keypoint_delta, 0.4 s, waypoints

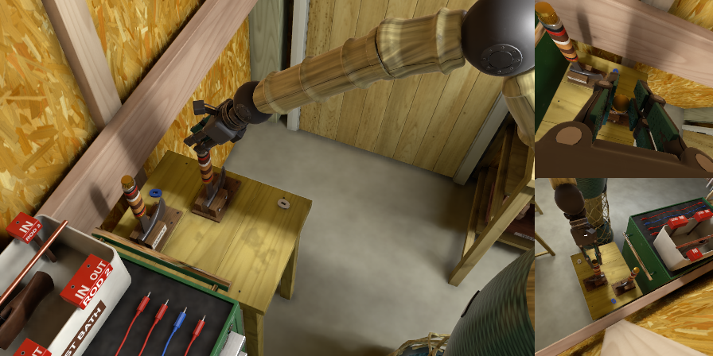R -159 911 740, -59 78 22, 35 0 93, 25. Camera 1215, 0 82 57, 100 0 0

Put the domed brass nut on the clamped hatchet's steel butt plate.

R499501499496501486507500514
